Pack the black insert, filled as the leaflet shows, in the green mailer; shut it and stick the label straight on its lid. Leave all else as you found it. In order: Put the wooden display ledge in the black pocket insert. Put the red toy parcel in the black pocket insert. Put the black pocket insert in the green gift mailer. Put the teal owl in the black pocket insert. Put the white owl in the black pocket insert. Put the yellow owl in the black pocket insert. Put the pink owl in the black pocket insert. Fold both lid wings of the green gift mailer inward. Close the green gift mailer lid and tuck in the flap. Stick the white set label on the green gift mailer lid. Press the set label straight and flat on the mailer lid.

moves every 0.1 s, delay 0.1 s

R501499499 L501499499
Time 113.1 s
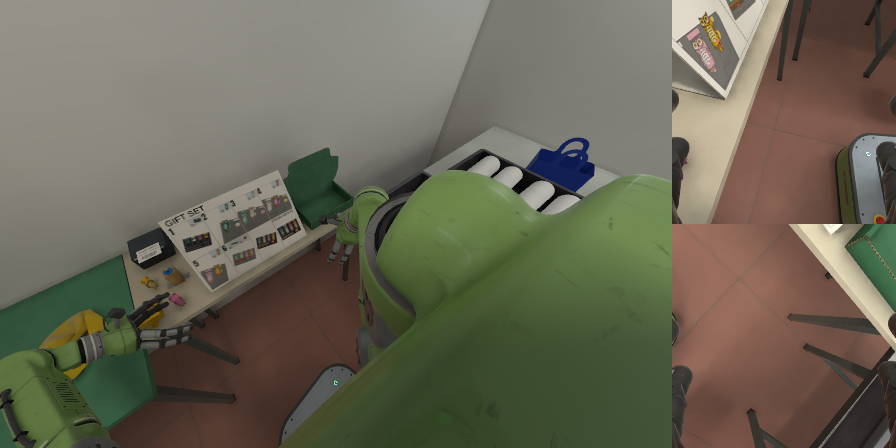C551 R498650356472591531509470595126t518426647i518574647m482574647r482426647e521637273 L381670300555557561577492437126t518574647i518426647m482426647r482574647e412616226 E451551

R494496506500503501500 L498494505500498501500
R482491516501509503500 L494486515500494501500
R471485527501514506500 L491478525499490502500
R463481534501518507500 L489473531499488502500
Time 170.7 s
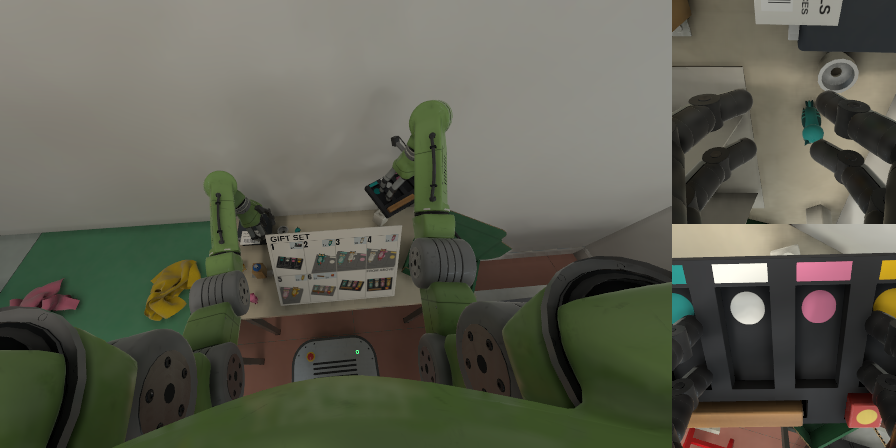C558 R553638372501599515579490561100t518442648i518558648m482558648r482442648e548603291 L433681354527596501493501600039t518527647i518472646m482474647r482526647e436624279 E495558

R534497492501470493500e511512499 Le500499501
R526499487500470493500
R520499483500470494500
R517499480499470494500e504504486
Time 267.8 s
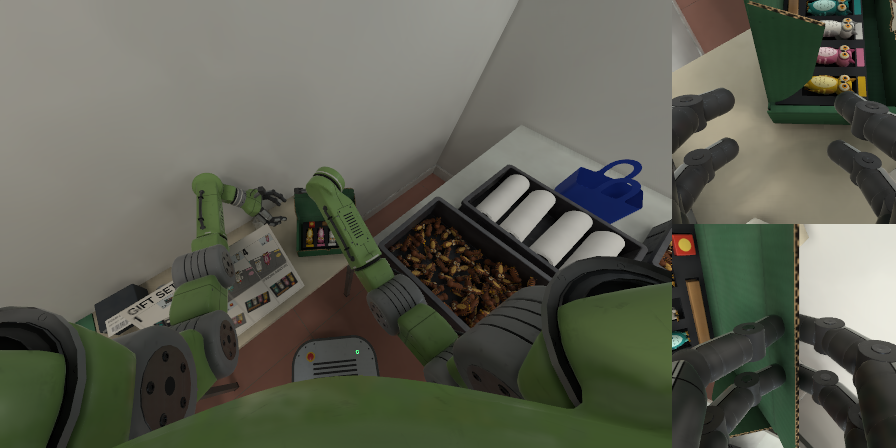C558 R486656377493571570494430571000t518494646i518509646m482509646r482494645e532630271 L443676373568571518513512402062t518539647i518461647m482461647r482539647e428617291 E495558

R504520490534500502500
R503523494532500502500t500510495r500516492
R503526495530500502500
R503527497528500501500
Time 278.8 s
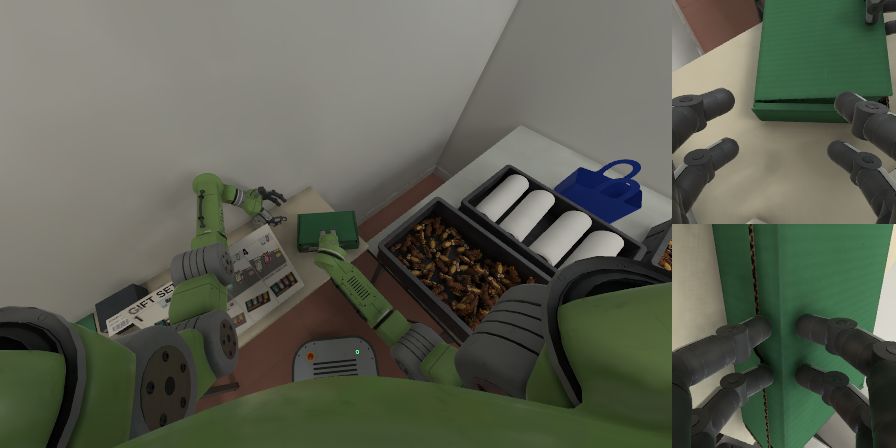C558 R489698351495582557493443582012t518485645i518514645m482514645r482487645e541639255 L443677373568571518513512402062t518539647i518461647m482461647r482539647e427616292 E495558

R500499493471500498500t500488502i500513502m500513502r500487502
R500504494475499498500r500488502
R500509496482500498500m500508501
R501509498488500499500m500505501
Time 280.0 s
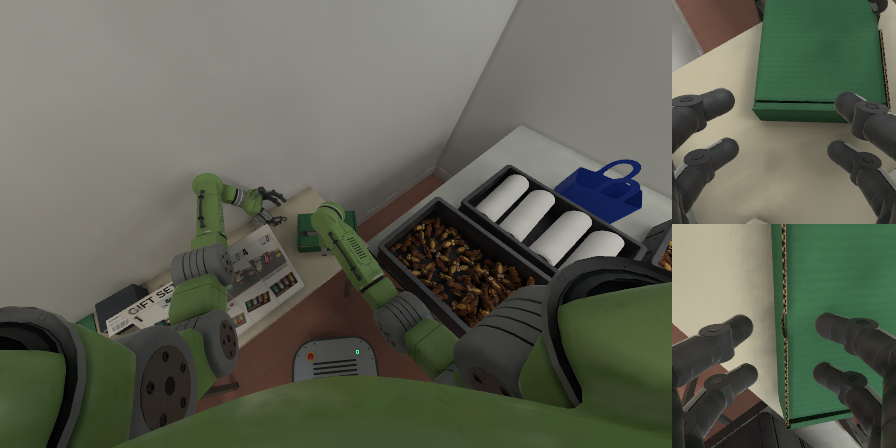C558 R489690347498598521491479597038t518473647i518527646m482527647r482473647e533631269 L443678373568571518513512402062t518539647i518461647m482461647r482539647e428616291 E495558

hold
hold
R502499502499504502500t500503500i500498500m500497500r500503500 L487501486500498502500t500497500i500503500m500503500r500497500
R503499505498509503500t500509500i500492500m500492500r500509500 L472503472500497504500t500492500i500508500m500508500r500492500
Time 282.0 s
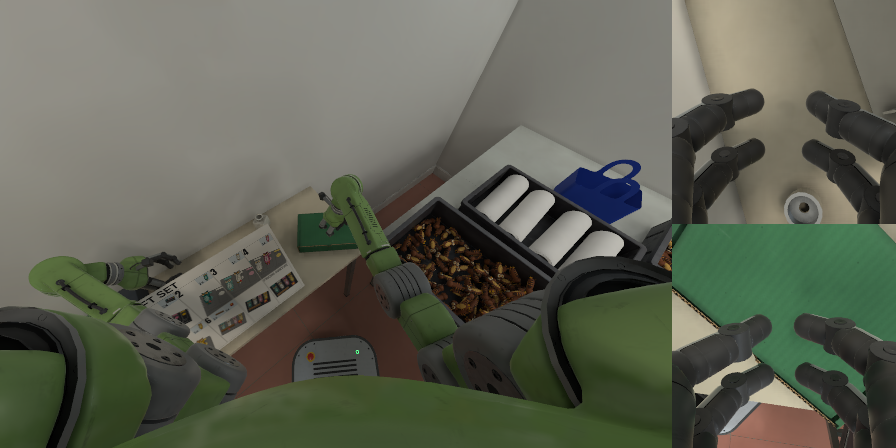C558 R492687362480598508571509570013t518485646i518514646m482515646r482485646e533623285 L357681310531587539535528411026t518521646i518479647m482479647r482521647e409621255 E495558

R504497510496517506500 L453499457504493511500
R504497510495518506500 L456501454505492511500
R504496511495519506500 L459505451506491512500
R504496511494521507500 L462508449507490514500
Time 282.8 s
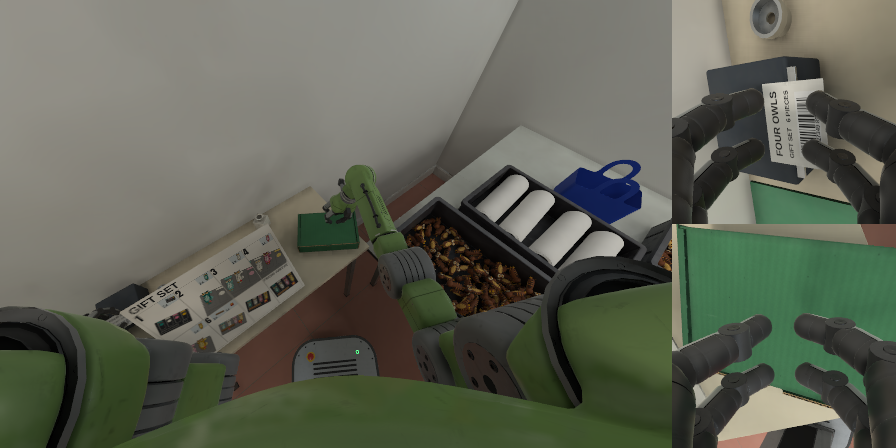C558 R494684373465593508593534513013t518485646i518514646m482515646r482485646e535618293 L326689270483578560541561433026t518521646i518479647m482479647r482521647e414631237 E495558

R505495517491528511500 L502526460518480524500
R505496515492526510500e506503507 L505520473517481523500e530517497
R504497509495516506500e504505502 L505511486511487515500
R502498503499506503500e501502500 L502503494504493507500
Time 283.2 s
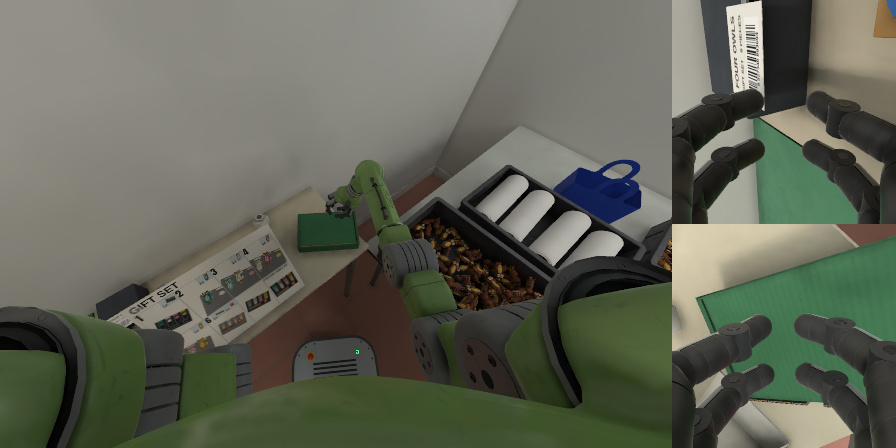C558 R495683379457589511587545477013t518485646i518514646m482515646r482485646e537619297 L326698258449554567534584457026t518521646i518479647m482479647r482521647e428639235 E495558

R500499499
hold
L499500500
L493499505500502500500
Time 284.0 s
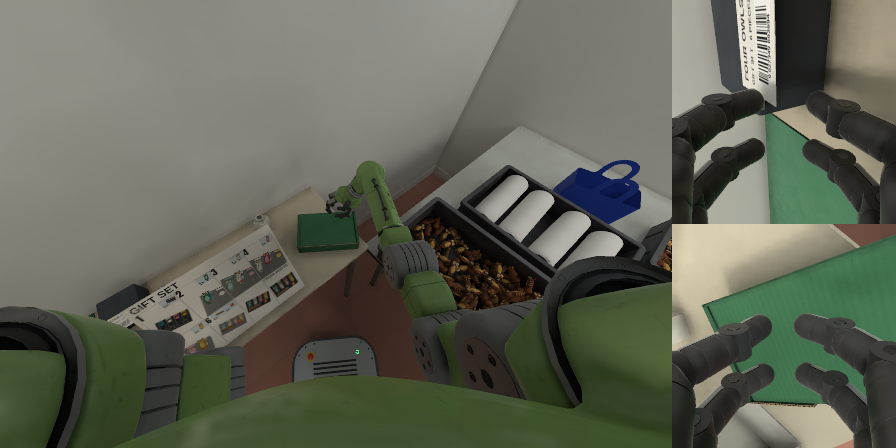C558 R495683379456589512586546477013t518485646i518514646m482515646r482485646e537619296 L319698263451553569531585457026t518521646i518479647m482479647r482521647e421638234 E495558

L491499512
L496498508
hold
hold
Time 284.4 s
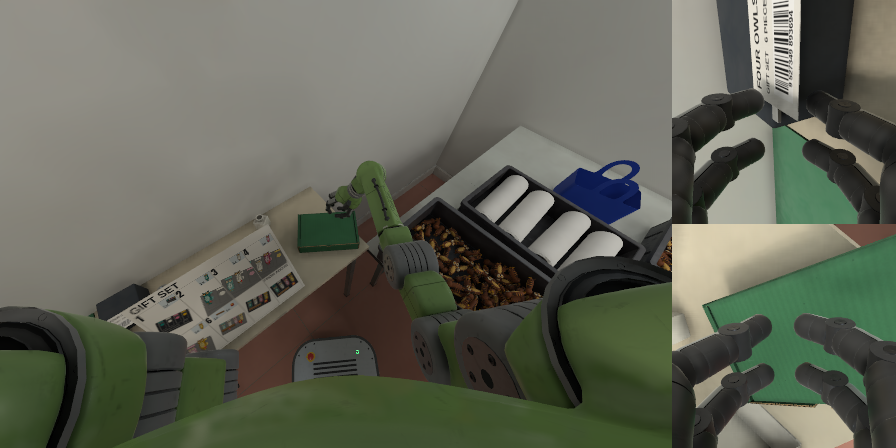C558 R495683379456589512586546477013t518485646i518514646m482515646r482485646e537619296 L317698266451553569531585457026t518521646i518479647m482479647r482521647e419637235 E495558

hold
Lt500498500i500503500m500503500r500497500
Lt500496500i500505500m500505500r500495500
Lt500496500r500495500
Lt500496500i500505500m500505500r500495500
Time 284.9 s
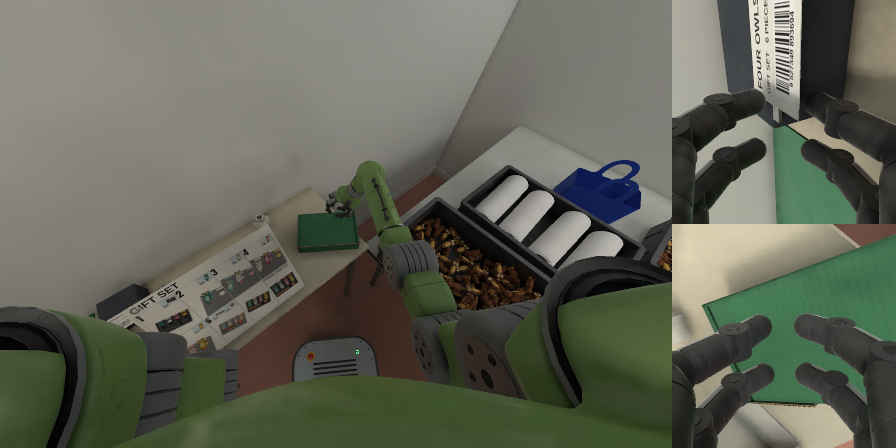C558 R495683379456589512586545477013t518485646i518514646m482515646r482485646e537619296 L317698266451553569531585457020t518518646i518482647m482482647r482518647e419637235 E495558

Lt500496500i500505500m500505500r500495500
Lt500496500i500505500m500505500r500495500
Lt500496500i500505500m500505500r500495500
Lt500496500i500505500m500505500r500495500
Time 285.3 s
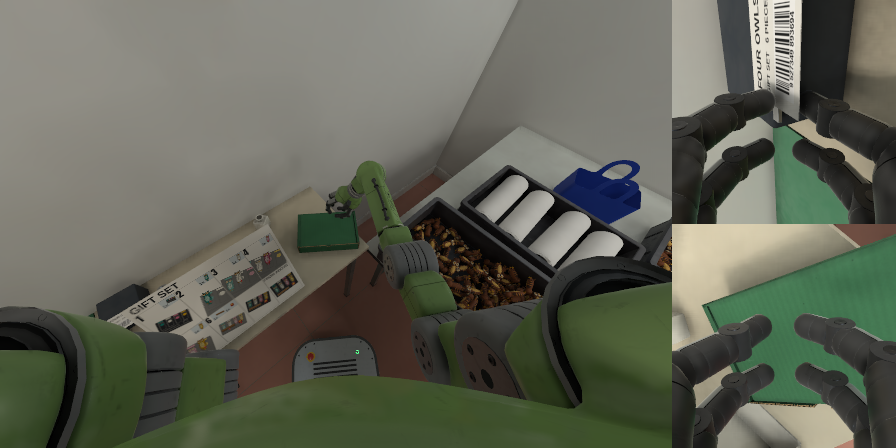C558 R495683379456589512586546477013t518485646i518514646m482515646r482485646e537619296 L317698266451553569531585457010t518514646i518488647m482488647r482513647e418637235 E495558

Lt500496500i500505500m500505500r500494500
Lt500496500i500505500m500505500r500494500
Lt500496500i500502500m500505500r500495500
Lt500496501i500500499
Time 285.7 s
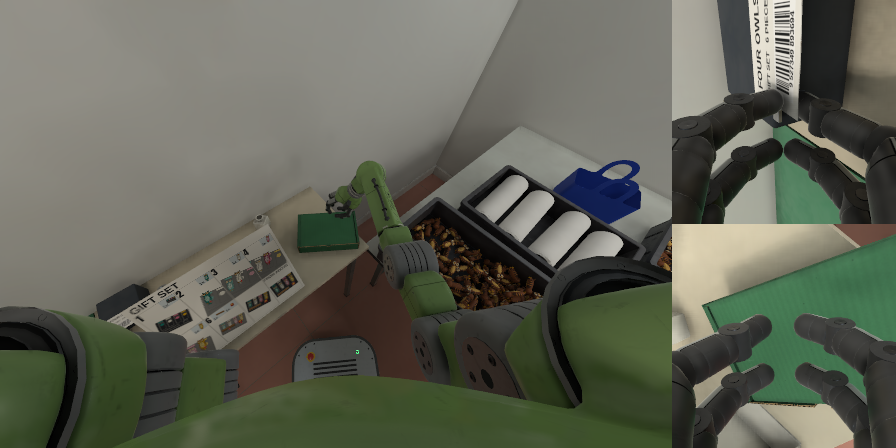C558 R495683379456589512586545477013t518485646i518514646m482515646r482485646e537619296 L317698266451553569531585457001t518509646i518492647m482493647r482507647e418637235 E495558

L501500499t500499500i500503499m500503499r500497499
Lt500495497i500512495m500511494r500488494
Lt500490494i500521490m500519490r500480489
Lt500486492i500525487m500523487r500476486
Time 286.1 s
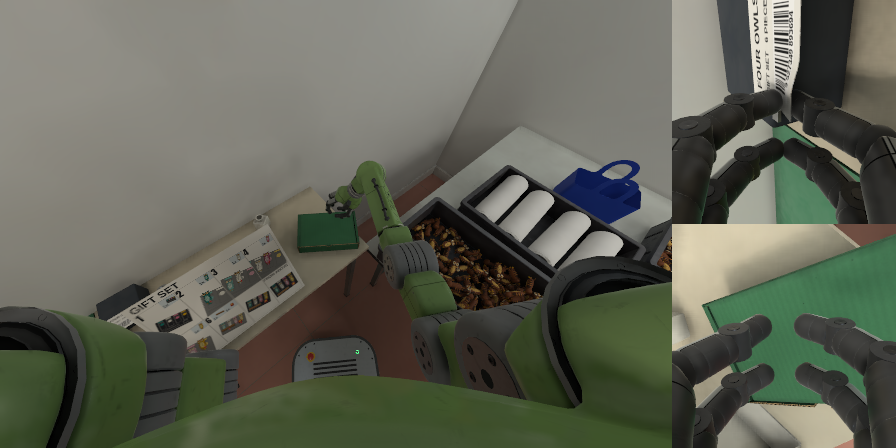C558 R495683379456589512586546477013t518485646i518514646m482515646r482485646e537619296 L316698266451553569531585457000t518506646i518492647m482494647r482506647e418637235 E495558

hold
Lm500523487r500476487
hold
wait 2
L502499499
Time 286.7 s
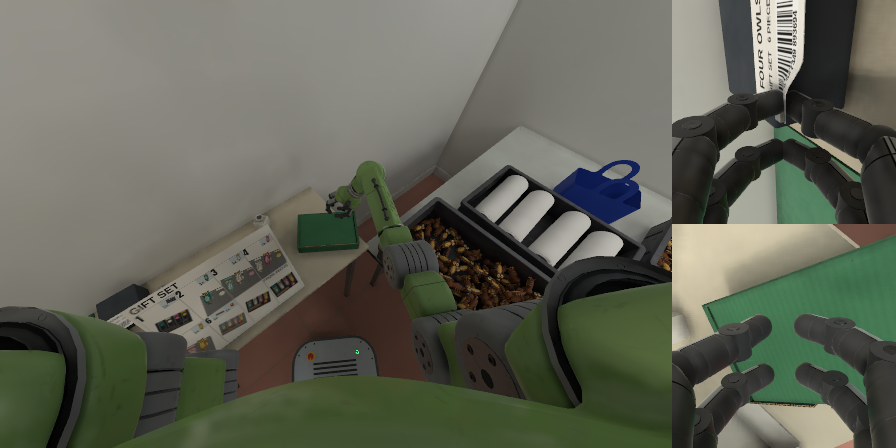C558 R495683379456589512586546477013t518485646i518514646m482515646r482485646e537619296 L316698266451553569531585457000t518505645i518494646m482495646r482505647e418637235 E495558

L502495499
L502489500
L502485501
L502482503
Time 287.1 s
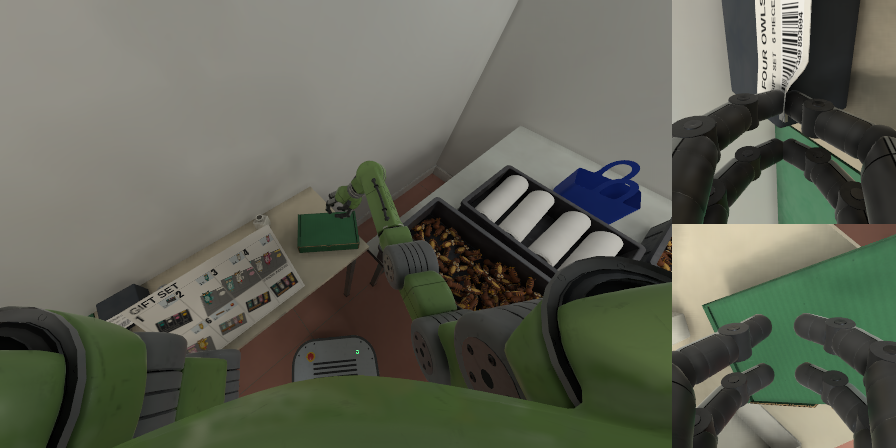C558 R495683379456589512586545477013t518485646i518514646m482515646r482485646e538619296 L317696267451553569531585457000t518506645i518495646m482495646r482505647e420637235 E495558

R502499499500500500500 L502481506
L502480509i500519489
L503480511
L505481512
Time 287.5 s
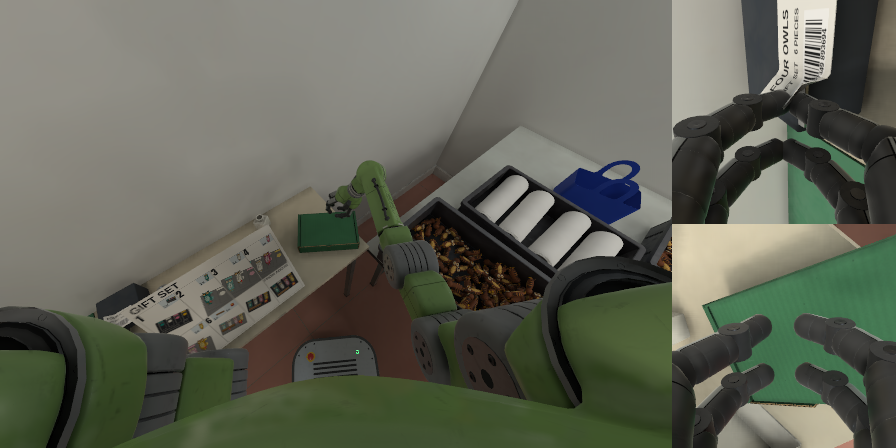C558 R496683379456589512586545477013t518485646i518514646m482515646r482485646e538619296 L318690270451554568531584456000t517509647i518496646m482495646r482505647e424637237 E495558

L506480514
L504485516
L503491510t501488494i499516491m500520489r500480489
Lt501486494i499517491r500479489
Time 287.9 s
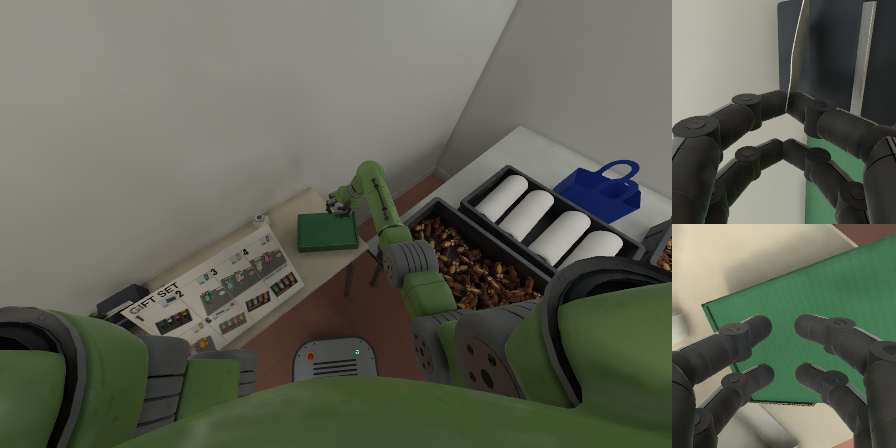C558 R495683379456589512586545477013t518485646i518514646m482515646r482485646e537619297 L318682276451553569530585456000t518507646i518496646m482495646r482505647e425636238 E495558

Li499517491
R501499498 L501500498501500500500t500486493i499517490m500521488r500478488
L502499498
Lt500485492i499519489m500522488r500478487
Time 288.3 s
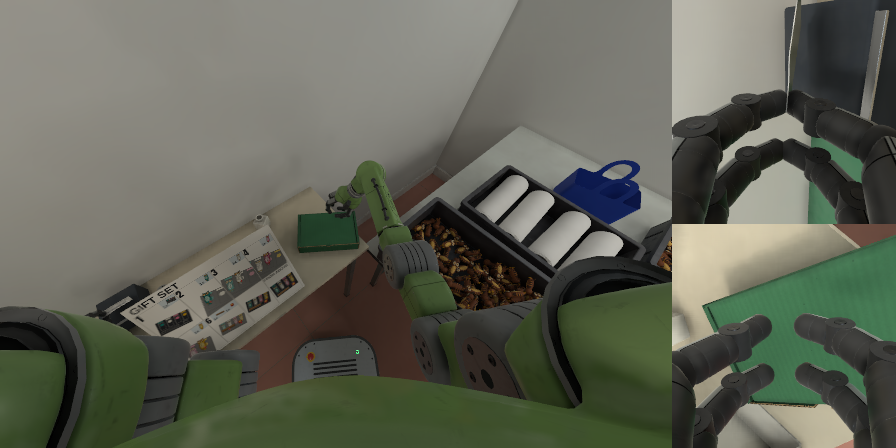C558 R495683379456589512586545477013t518485646i518514646m482515646r482485646e537619296 L319683276451553569531585457000t518507646i518496646m482495646r482505647e426636238 E495558

L503498502498501500500i499520489r500477486
L509498513488509499500i499520489m500523487
L517497525478516497500i499520489
L525495538475518496500
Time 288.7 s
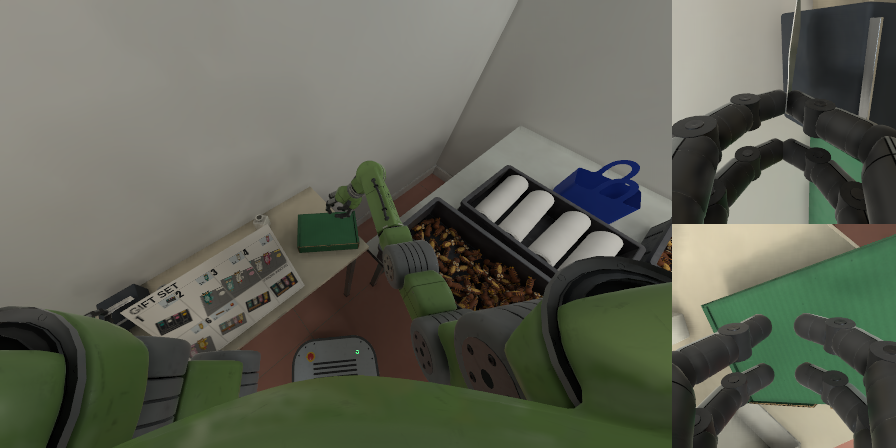C558 R495683379456589512586545477013t518485646i518514646m482515646r482485646e537619297 L321682279457561567527579446000t518507646i518496646m482495646r482505646e424634240 E495558

L532494548478516496500
L536493553482514497500
L537493553485511497500
L539494552488509497500
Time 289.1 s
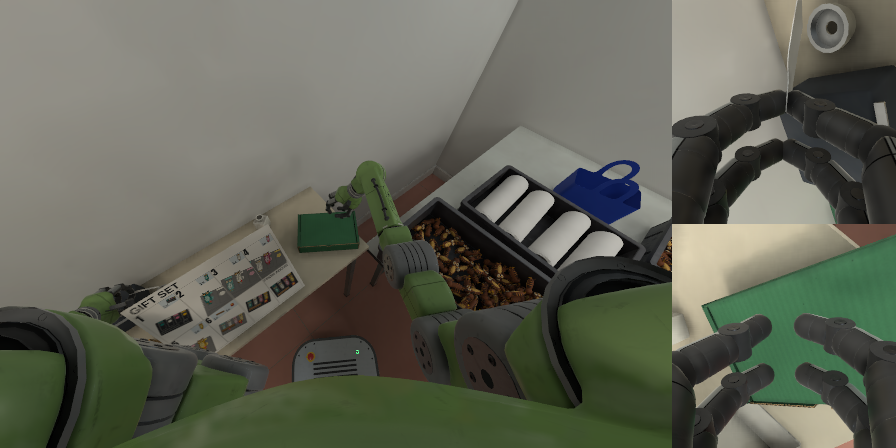C558 R495683379456589512586545477013t518485646i518514646m482515646r482485646e537619296 L334681299474581553516558420000t518507646i518496646m482495646r482505646e426631247 E495558

L539494551490509497500
L541494550491508497500
L542493549492507497500
L543493548494506497500
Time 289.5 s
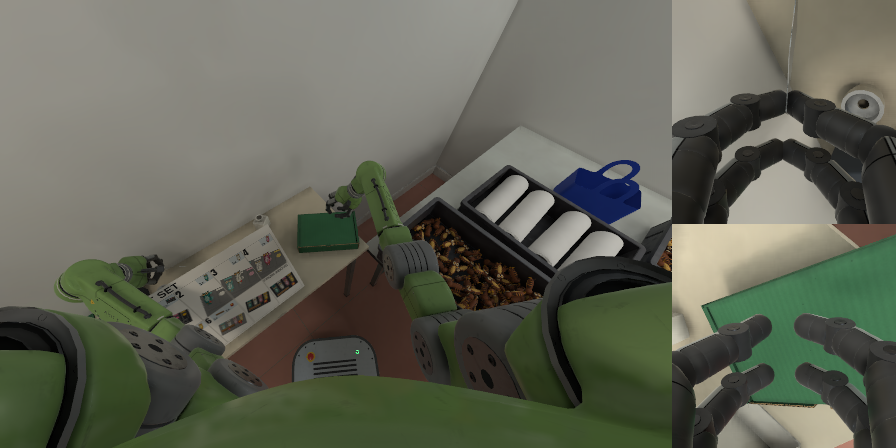C558 R495683379456589512586545477013t518485646i518514646m482515646r482485646e537619296 L351679321482589542509544411000t518507646i518496646m482495646r482505646e427628254 E495558

L544494547495506498500
L546494545495505498500
L548494543495505497500
L549494543496504497500
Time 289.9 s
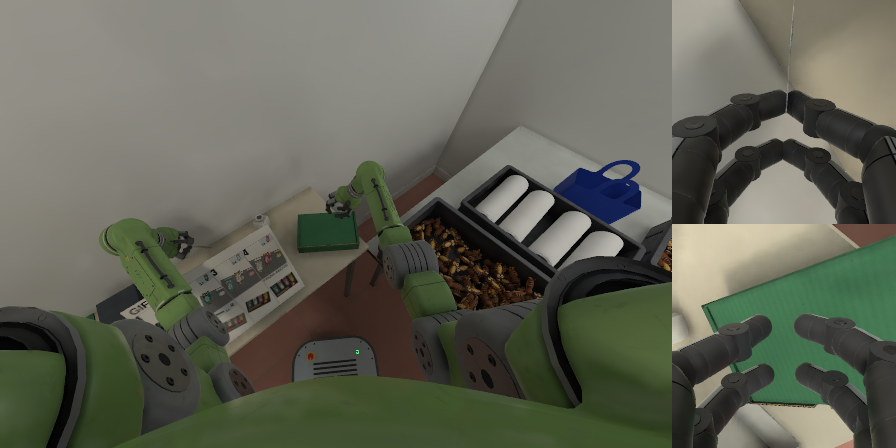C558 R495683379456589512586545477013t518485646i518514646m482515646r482485646e537619296 L369677340488593535503536407000t518507646i518496646m482495646r482505646e428625262 E495558

L550495541497504498500
L551495539498504498500
L553495536499503498500
L554496533500503497500
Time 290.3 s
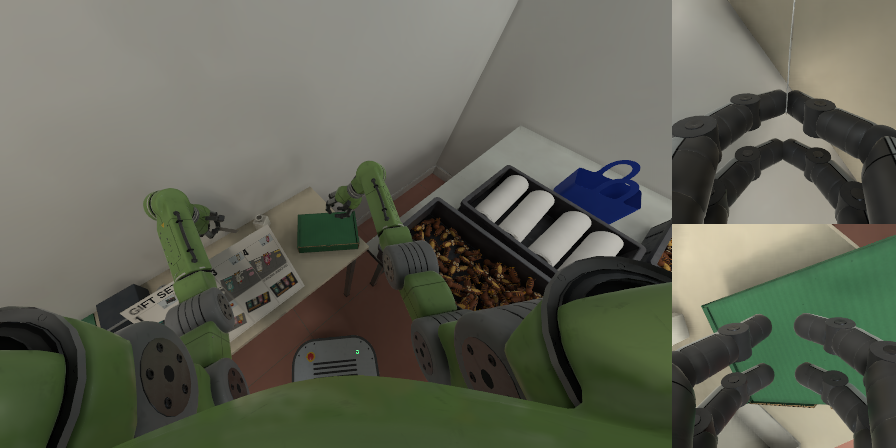C558 R495683379456589512586545477013t518485646i518514646m482515646r482485646e537619296 L390676357492595531499531405000t518507646i518496646m482495646r482505646e432622271 E495558

L556498531
L559499528501502497500
L561500523502502497500
L561502517504502498500
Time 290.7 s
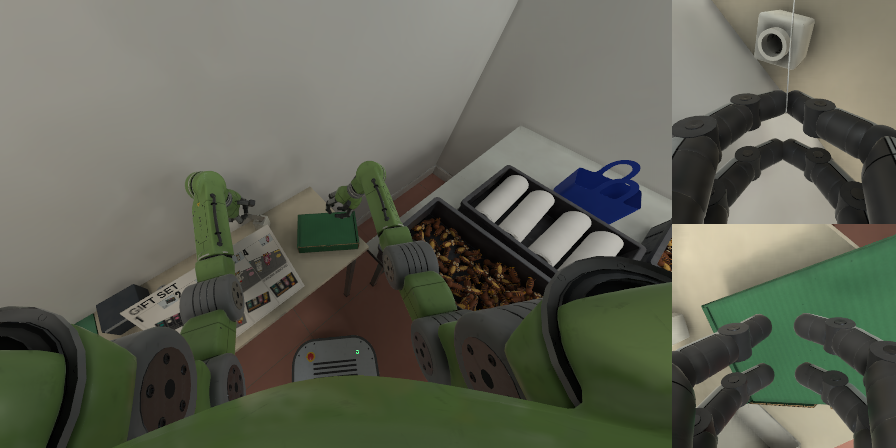C558 R495683379456589512586545477013t518485646i518514646m482515646r482485646e537619296 L413675371496595531497531405000t518507646i518496646m482495646r482505646e438621277 E495558

L562504511506501498500t500485492i499519490r500477487
L563507503509500498500
L563510495511499497500
L561514485514499498500
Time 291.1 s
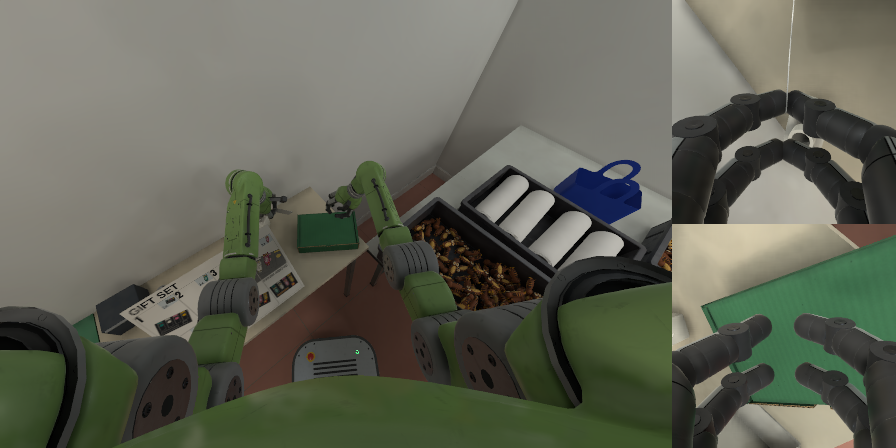C558 R495683379456589512586545477013t518485646i518514646m482515646r482485646e537619295 L439678375498592540498540408000t518507646i518496646m482495646r482505647e446625271 E495558

L558517477517498498500
L555521471522496499500
L552523470527495499500
L546520478530495500500
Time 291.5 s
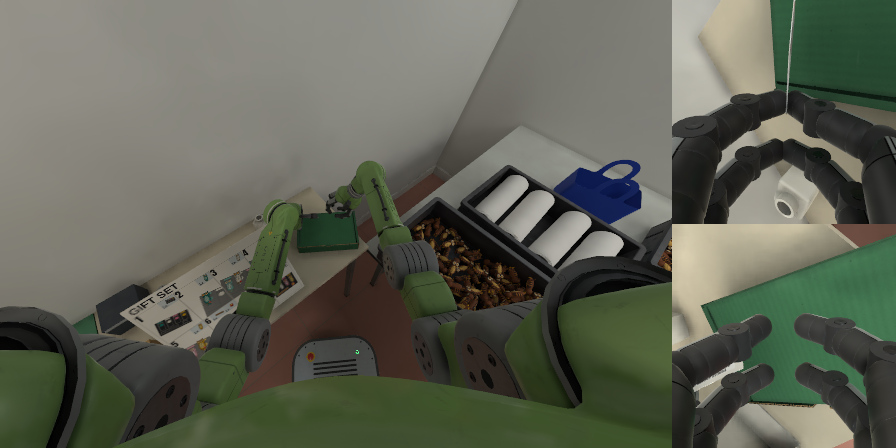C558 R495683379456589512586545477013t518485646i518514646m482515646r482485646e537619296 L463685367496578562502563422000t518507646i518496646m482495646r482505647e449634249 E495558

L540514489530496501500
L526507497520498500500
Re500499501 L511502500509500500500e499510497
hold
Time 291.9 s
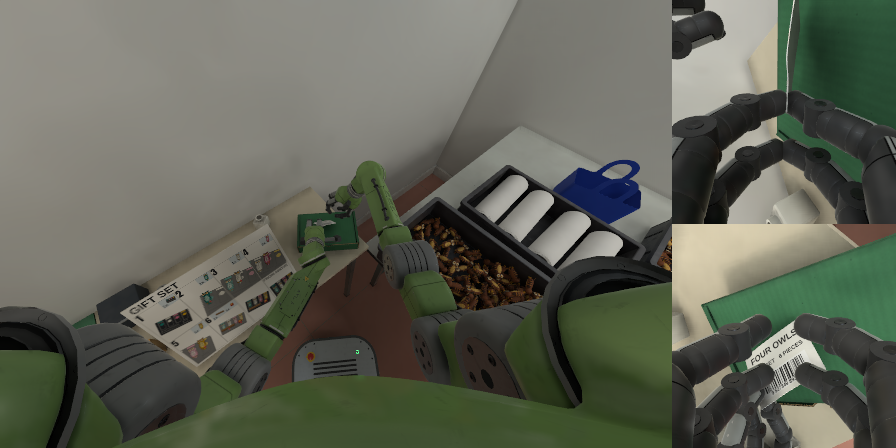C558 R495683379456589512586545477013t518485646i518514646m482515646r482485646e537618296 L477689364492554584505584446000t518506646i518496646m482495646r482505647e449640243 E495558

hold
R492500502506497498500 L490487491493501502500
R485502506511494496500 L482475482485502504500
R481503509514492494500 L478461476483502504500
